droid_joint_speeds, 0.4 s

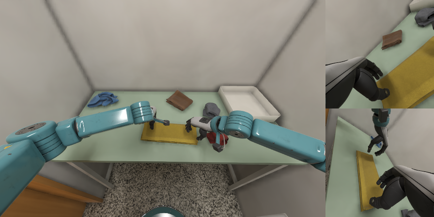R joints 41 59 -55 126 41 -54 28, 433 -179 883, 7 5 -100, 81 58 9, 40, tips 15 19 124, 21 74 125, 4 74 125. L joints 70 18 -83 97 29 -80 74, 518 12 877, 0 0 -100, -99 12 0, 40, tips 15 -20 124, 21 -75 125, 4 -74 125. Torso joints 309. Base. Head -5 46. Camera 148 -7 1365, 69 -6 -72, -9 -100 0

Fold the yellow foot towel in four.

[0.33, -0.15, -0.15, -0.38, 0.73, 0.07, -0.93, 0.58, 0.000, 0.000, 0.000, 0.000, 0.000, 0.000, 0.000, 0.000, 0.000, -0.01, 0.00, -0.01, -0.01, -0.01, 0.03, -0.02, 0.59, 0.000, 0.000, 0.000, 0.000, 0.000, 0.000, 0.000, 0.000, 0.000, 0.000, 0.000, 0.000, 0.000, 0.00, 0.00]
